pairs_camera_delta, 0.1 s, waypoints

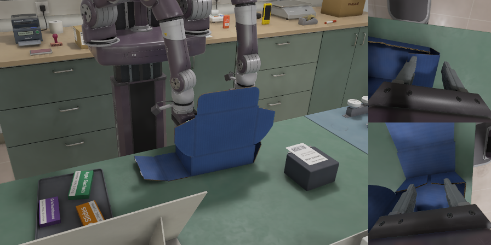R -3 70 1170, 0 89 45, -36 -42 83, 64. L 198 -12 1272, -6 81 58, 94 -15 31, 58. Base. Camera 689, 1 -89 -46

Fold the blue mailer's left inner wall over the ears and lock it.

R: position x=+0 y=+7 z=+4 rotation rx=+0.8 ry=-0.1 rz=+0.3 grip=+1 | L: position x=-7 y=+11 z=+2 rotation rx=-0.4 ry=-0.5 rz=-0.4 grip=+1 | base forward=+0 left=-1 turn_left=+0.0
